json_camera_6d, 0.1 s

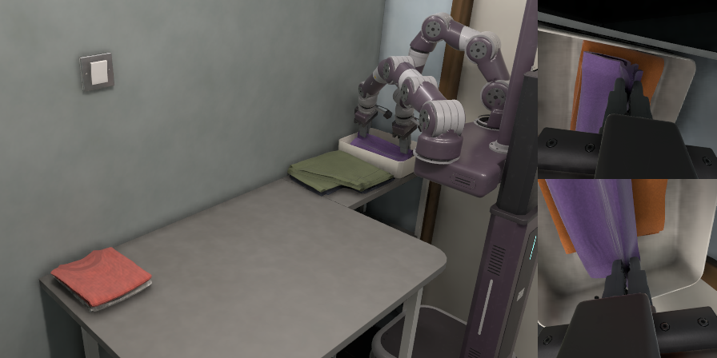R 522 -115 2161, 16 80 58, 67 -52 53, 8. L 384 -188 2273, 5 67 74, 66 -58 48, 8. Base. Camera 1667, 2 -90 -43
{"right": {"position": [0.522, -0.115, 2.161], "rotation": [-0.727, -0.302, 0.617, 0.668, -0.523, 0.530], "gripper": 0.008}, "left": {"position": [0.384, -0.188, 2.273], "rotation": [-0.753, -0.464, 0.467, 0.657, -0.583, 0.479], "gripper": 0.008}, "base": [0.000, 0.000, 0.000]}

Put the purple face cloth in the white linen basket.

{"right": {"position": [0.527, -0.110, 2.167], "rotation": [-0.727, -0.299, 0.619, 0.661, -0.550, 0.510], "gripper": 0.004}, "left": {"position": [0.388, -0.184, 2.280], "rotation": [-0.754, -0.467, 0.462, 0.654, -0.598, 0.464], "gripper": 0.005}, "base": [0.000, 0.000, 0.000]}
